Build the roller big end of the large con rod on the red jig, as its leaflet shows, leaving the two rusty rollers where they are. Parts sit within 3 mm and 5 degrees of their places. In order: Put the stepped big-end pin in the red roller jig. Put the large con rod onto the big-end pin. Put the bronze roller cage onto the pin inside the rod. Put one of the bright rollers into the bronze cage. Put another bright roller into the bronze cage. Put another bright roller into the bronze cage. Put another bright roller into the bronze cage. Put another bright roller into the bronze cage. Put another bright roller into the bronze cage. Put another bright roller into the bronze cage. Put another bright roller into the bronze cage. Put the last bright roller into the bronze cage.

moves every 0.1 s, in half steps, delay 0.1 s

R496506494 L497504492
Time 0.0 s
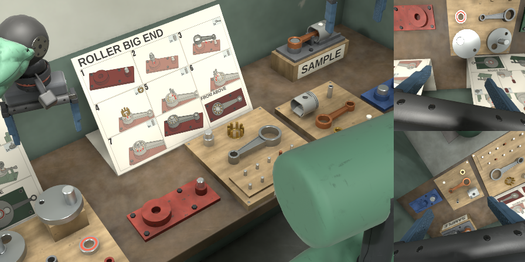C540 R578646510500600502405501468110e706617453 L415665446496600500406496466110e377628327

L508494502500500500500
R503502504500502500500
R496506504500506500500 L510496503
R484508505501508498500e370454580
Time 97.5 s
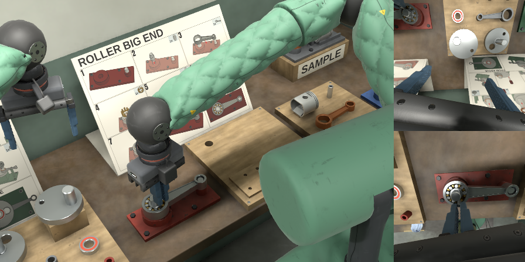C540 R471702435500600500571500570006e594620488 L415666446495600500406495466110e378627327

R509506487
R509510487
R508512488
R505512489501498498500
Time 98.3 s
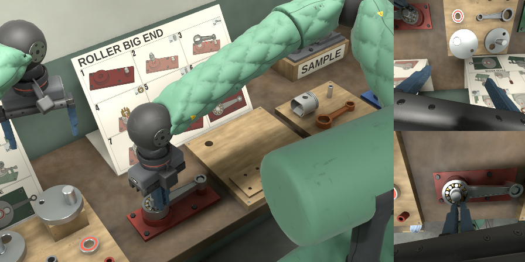C540 R471705434500600500571500570006e592621488 L414666446495600500406496466110e378627327

R509502491
hold
hold
R505508489
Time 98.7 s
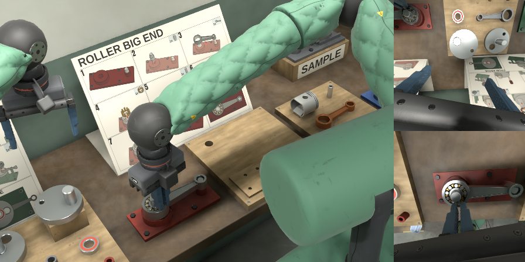C540 R471705434500600500571500570006e592621488 L415665446495600500406495466110e378627327

R504514488
R505516489
R505514489500498500511
hold
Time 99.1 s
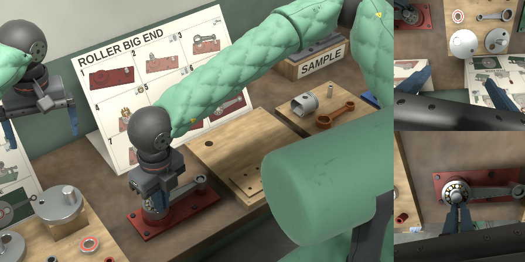C540 R471707434500600500571500570006e591622488 L415666446495600500406496466110e378627327

R507504490
hold
R507500490
R508486488
R512472490499496497500
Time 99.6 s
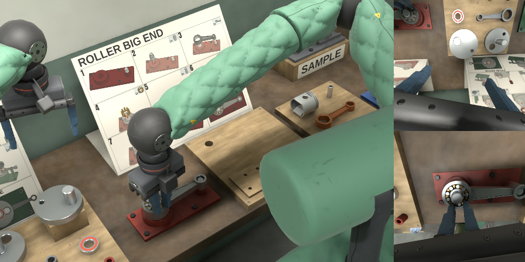C540 R471707434500600500571500570017e592622488 L415666446495600500406495466110e378627327

R523464498501490498500
R541466507500484500500
R567482522500482500500
R587500537500480500500
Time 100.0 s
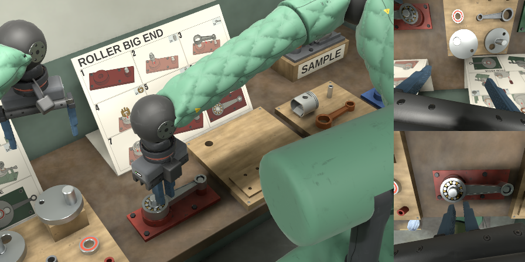C540 R474699436500600500567500574017e597620489 L414666446495600500406496466110e378627327

R597506539500480500500
R599506539499480497500e509550522
R597508539499482497500e506546519
R589508540501482498500
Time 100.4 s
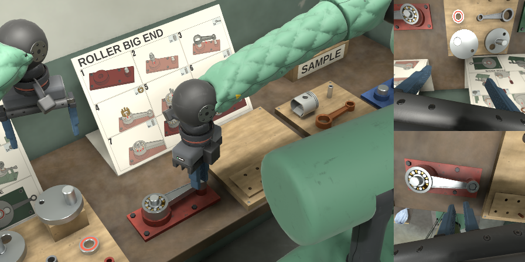C540 R494699445499600500556500583017e620624493 L415665446495600500406495466110e378627327

R589506547501482498500
R586504552500484500500
R590504552500482500500
R591504550501482498500e508536511
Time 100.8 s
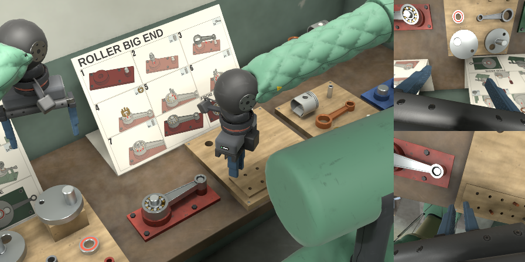C540 R516701456499600500543500590017e651633492 L415665446495600500406496466110e378627327

R590504547501484498500e504530509
R591504550500484500500e503532508
R591504550500482500500e500532509
R593504551500482500500e498528508
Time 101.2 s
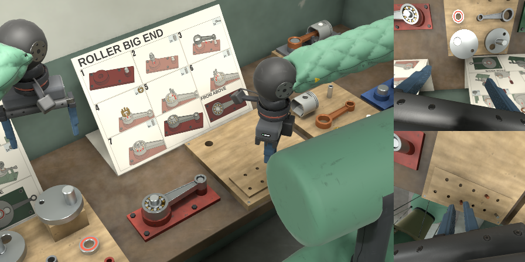C540 R536702467500600500530500595017e675640485 L415665446495600500406496466110e378628327

R586506547499484497500
R579508544499484497500
R559516534500482500500
R539524524500482500500
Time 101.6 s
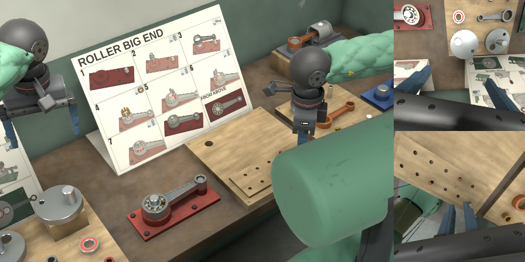C540 R552703475500600500520500598017e690646479 L415665446495600500406496466110e378628327

R521524515500486500500
R510518507500492500500
R505510503501496498500
hold
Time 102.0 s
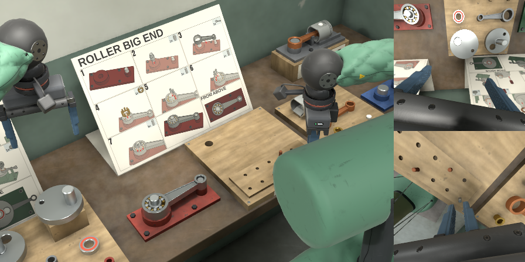C540 R557708478500600500509500600017e695650477 L415665446495600500406496466110e378628327

hold
hold
R508514502
R507528504499500502500e402494558
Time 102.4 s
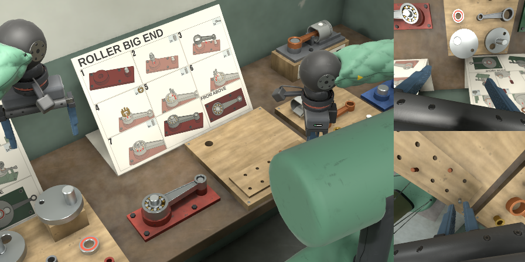C540 R557708478501600500509500600017e695651477 L415665446495600500406496466110e378628327

R506524505e402494558
R506512505
R503506504
hold
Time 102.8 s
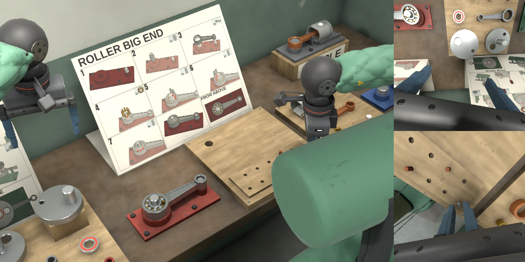C540 R558712478500600500509500600017e695652477 L415665446495600500406496466110e378628327

hold
R505500503500500500483
hold
hold
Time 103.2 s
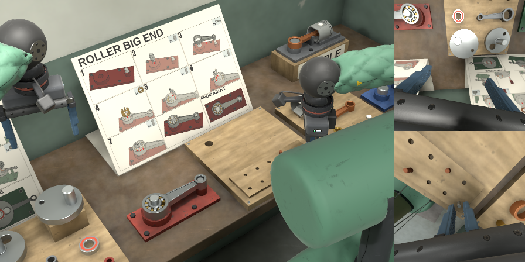C540 R557712479500600500509500600017e695652477 L415666446495600500406496466110e378628327

R506502501
R506500501
R506488501
R504474500
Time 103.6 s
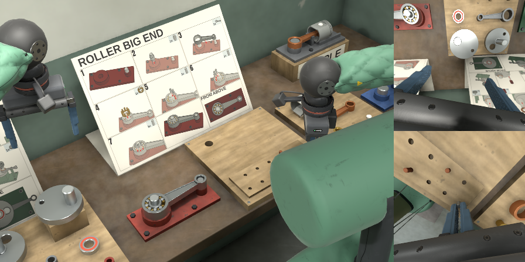C540 R557712479500600500509500600006e695652477 L415665446495600500406496466110e378628327

R496460496
R480452490
R454460477e346452575
R428472464e319452584
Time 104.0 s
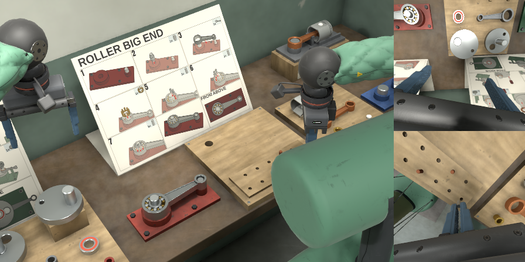C540 R555704477500600500509500600006e693648478 L415665446495600500406496466110e378628327

R415486460e309460583
R413494459e306470575
R416494458e306476566
R418492454e303480558
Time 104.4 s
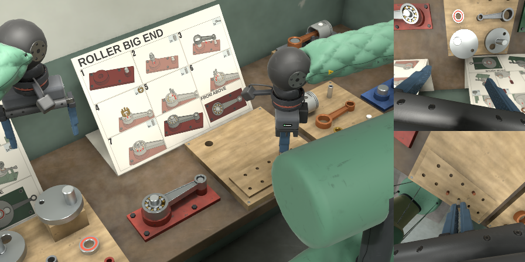C540 R534700467501600500509500600006e666638489 L414666446496600500406496466110e378628327

R420492453e306482548
R419492453
R419490453
R416492453
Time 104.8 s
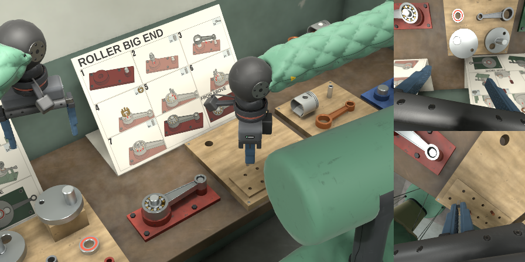C540 R514698457501600500509500600006e643632493 L414666446495600500406496466110e378627327

R415494455
R414494457e303504509
R412494456e305508501
R413492454e309514494
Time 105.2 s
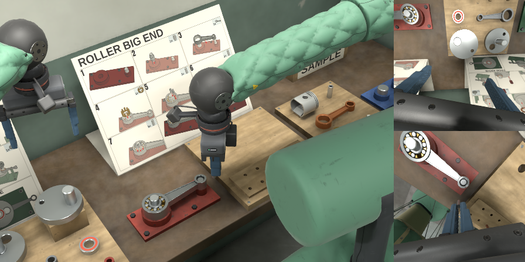C540 R495697448501600500509500600006e619627494 L415665446495600500406495466110e378627327

R419494457e316520488
R428494461
R446502469
R464514473
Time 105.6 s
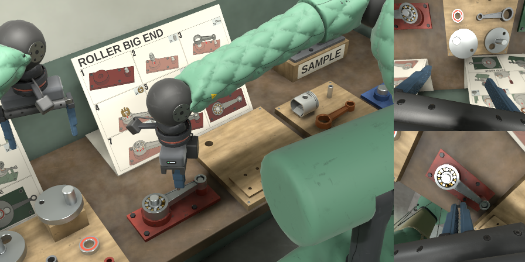C540 R479696440501600500509500600006e604624492 L414666446495600500406496466110e378627327

R487518482
R500516487
R508512488
hold
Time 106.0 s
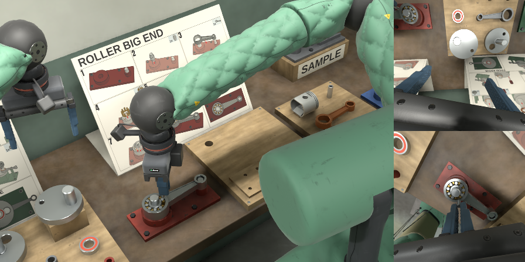C540 R472699438500600500510500599006e597626491 L415666446495600500406495466110e378627327

R508504488
hold
hold
R504512491
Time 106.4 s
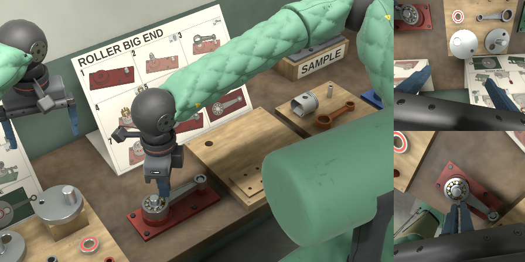C540 R473699438500600500510500600006e596626491 L415665445495600500406495466110e378627327

R503520490
R504518491
R506514492
R507512490
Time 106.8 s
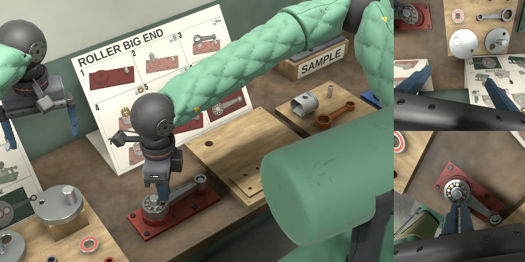C540 R472702438500600500510500600006e596627491 L414666446495600500406496466110e378627327

R507510490
R507510490
R508510488
R506508487
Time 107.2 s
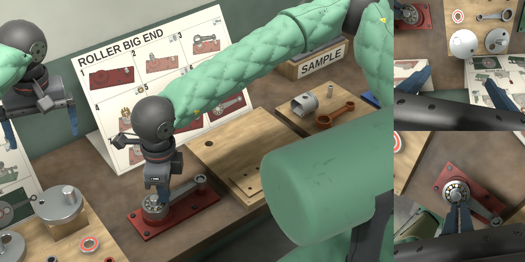C540 R472704438500600500510500600006e595628492 L415665446495600500406495466110e378627327

hold
hold
hold
R507510490
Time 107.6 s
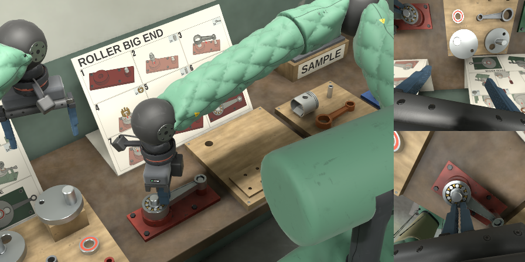C540 R472705438500600500510500600006e595628492 L415666446495600500406496466110e378627327

R505518489500498500511
R505516489
hold
hold
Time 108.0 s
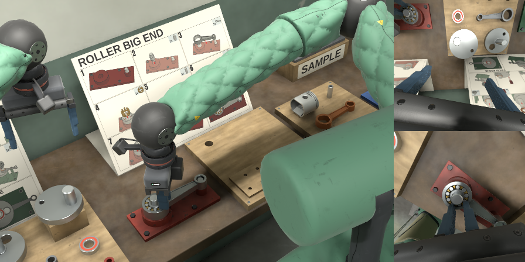C540 R472707438500600500510500600017e594630492 L415666446495600500406495466110e378627327

R507500490
R507486490
R507468490500498500540
R508450488500496500540
R508438488501496498540
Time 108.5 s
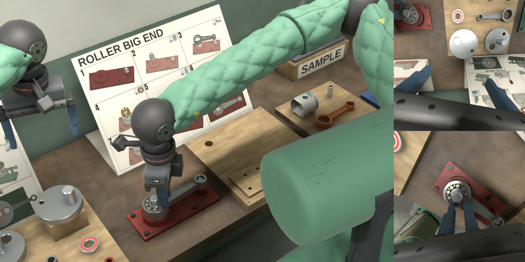C540 R472702438500600500510500600032e596627491 L415666446495600500406495466110e378627327

R509438487501498498527
R509442487
R510456489
R509474487
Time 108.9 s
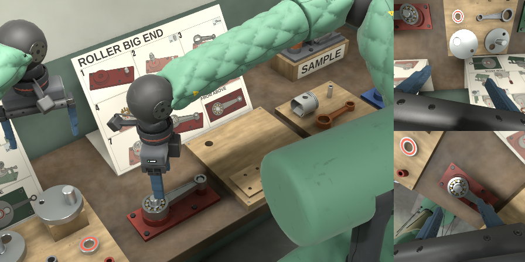C540 R472688437500600500510500600070e598621489 L415665445495600500406495466110e378627327

R508488488e408528492
hold
hold
hold
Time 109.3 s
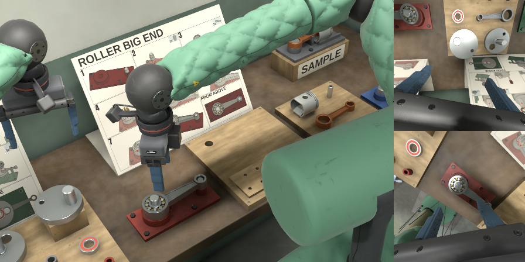C540 R473685437500600500509500600070e598619489 L415666446495600500406496466110e378627327

R508502488500496500500
R508502488
hold
hold
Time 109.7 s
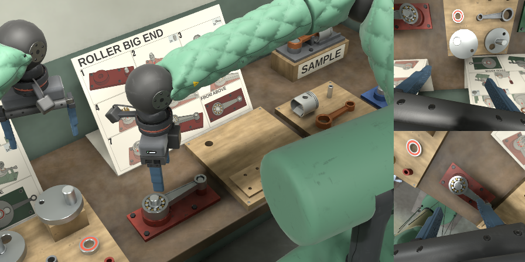C540 R472685437500600500509500600070e598619489 L415666446495600500406496466110e378627327

hold
hold
hold
hold
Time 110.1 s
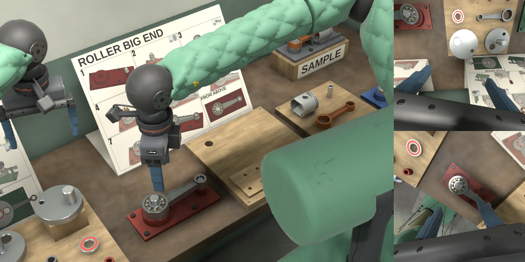C540 R473685437500600500509500600070e598619489 L415665446495600500406495466110e378627327

hold
hold
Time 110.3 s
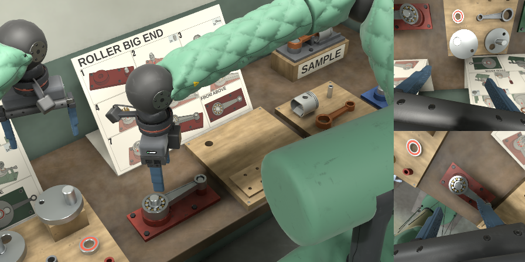C540 R473685437500600500509500600070e598619489 L415666446495600500406495466110e378627327

hold
R508502488
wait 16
R508504488
done
